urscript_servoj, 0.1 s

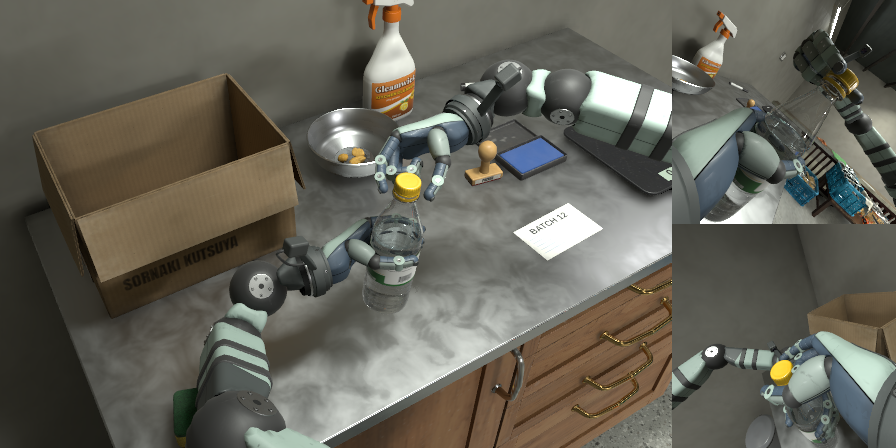R joints 110 28 79 72 5 -57 -2, 515 41 272, -68 67 -31, 70 71 0, 26, tips 12 13 104, 13 66 105, 5 36 57, -8 34 51. L joints 102 29 43 69 -66 -47 37, 509 28 172, -69 -72 2, -72 69 0, 35, tips 13 -17 103, 17 -68 104, 3 -62 104, -11 -65 102. Torso joints 668. Camera 17 418 806, 63 -36 -69, -51 -86 -2
servoj([1.9244, 0.4917, 1.3867, 1.2594, 0.0856, -0.9892, -0.0321]) # right
rq_move(174) # right
set_thumb([0.012, 0.013, 0.104]) # right
set_index([0.013, 0.066, 0.105]) # right
set_middle([0.005, 0.036, 0.057]) # right
set_ring([-0.008, 0.034, 0.051]) # right
servoj([1.7828, 0.5095, 0.7439, 1.2114, -1.1490, -0.8193, 0.6533]) # left
rq_move(143) # left
set_thumb([0.013, -0.017, 0.103]) # left
set_index([0.017, -0.068, 0.104]) # left
set_middle([0.003, -0.062, 0.104]) # left
set_ring([-0.011, -0.065, 0.102]) # left
set_torso([0.668])

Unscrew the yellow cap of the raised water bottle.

servoj([2.0133, 0.6400, 1.3606, 1.5687, 0.1592, -0.5746, 0.0421]) # right
rq_move(159) # right
set_thumb([0.012, 0.010, 0.104]) # right
set_index([0.012, 0.070, 0.105]) # right
set_middle([0.005, 0.036, 0.064]) # right
set_ring([-0.008, 0.034, 0.055]) # right
servoj([2.0187, 0.5758, 0.5031, 1.5877, -0.9962, -0.4206, 0.4042]) # left
rq_move(191) # left
set_thumb([0.017, -0.052, 0.090]) # left
set_index([0.017, -0.050, 0.102]) # left
set_middle([0.004, -0.051, 0.100]) # left
set_ring([-0.010, -0.059, 0.101]) # left
